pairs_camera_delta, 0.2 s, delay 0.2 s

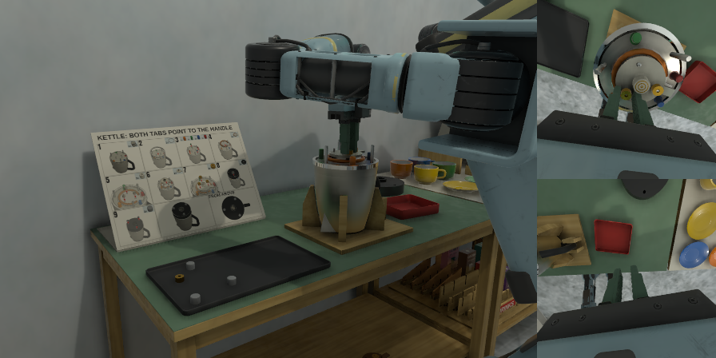R 468 -195 1226, 1 97 22, 71 -17 69, 16. L 196 -75 1029, 1 97 23, 73 -17 67, 21. Base. Camera 395, 0 -97 -23

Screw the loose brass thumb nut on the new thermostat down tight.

R: position x=+0 y=+0 z=+0 | L: position x=+0 y=+0 z=+0 rotation rx=+0.2 ry=+28.8 rz=+6.4 grip=-7
